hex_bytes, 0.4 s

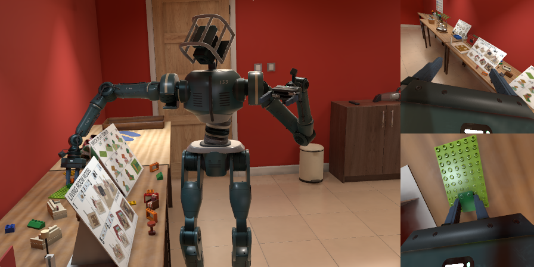R -649 644 1859, -7 94 -34, -98 -1 20, 30. L 289 239 1595, -65 22 -73, -75 -3 66, 110. Base. Camera 672, -1 22 98, 100 4 0

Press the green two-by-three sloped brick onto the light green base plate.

8048017FB7F27FB7FD9B4800800800800800800000800800800
